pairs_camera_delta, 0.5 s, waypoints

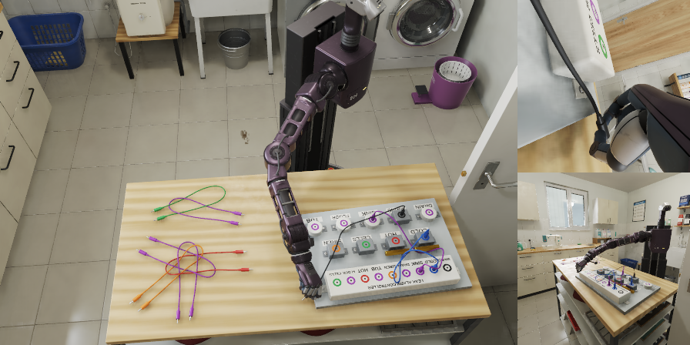R 152 386 1466, -20 90 39, 65 42 -63, 1, tips 15 29 90, 16 48 92, 5 38 53, -8 35 48, -18 34 43. Base. Camera 1427, -3 -61 -79

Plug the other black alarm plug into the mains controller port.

position x=+20 y=-45 z=-28 rotation rx=+6.9 ry=+15.6 rz=+9.8 grip=-1 thumb thumb_x=+3 thumb_y=+16 thumb_z=-10 index index_x=+3 index_y=-15 index_z=-11 middle middle_x=+0 middle_y=+0 middle_z=+0 ring ring_x=-1 ring_y=+1 ring_z=-1 little little_x=+0 little_y=+0 little_z=+0 | base forward=+0 left=+0 turn_left=+0.0
